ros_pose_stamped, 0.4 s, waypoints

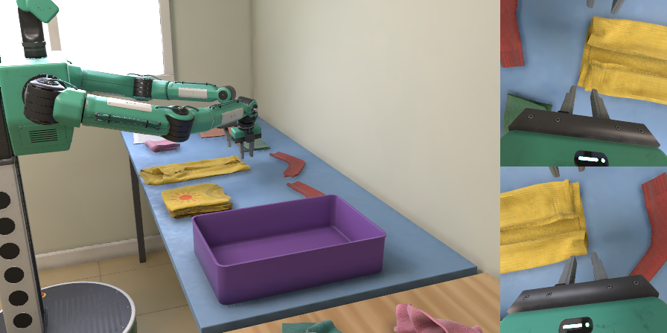R 780 -13 71, 6 19 -98, 99 7 8, 29. L 773 141 73, 7 -19 -98, -100 -8 -5, 29. Base. Camera 166 -1900 740, 30 89 -34, 95 -32 -2
right_pose: {position: {x: 0.7803, y: -0.0132, z: 0.0708}, orientation: {x: -0.677, y: -0.729, z: -0.093, w: 0.043}}
right_gripper: {position: 0.0289}
left_pose: {position: {x: 0.7726, y: 0.1405, z: 0.0732}, orientation: {x: 0.731, y: -0.675, z: 0.090, w: 0.048}}
left_gripper: {position: 0.0285}
base: {forward: 0.0000, left: 0.0000, turn_left: 0.000}

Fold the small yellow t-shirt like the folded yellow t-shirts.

right_pose: {position: {x: 0.7818, y: -0.0060, z: 0.0439}, orientation: {x: -0.680, y: -0.727, z: -0.072, w: 0.062}}
right_gripper: {position: 0.0339}
left_pose: {position: {x: 0.7721, y: 0.1324, z: 0.0465}, orientation: {x: 0.732, y: -0.675, z: 0.074, w: 0.055}}
left_gripper: {position: 0.0426}
base: {forward: 0.0001, left: 0.0000, turn_left: 0.000}
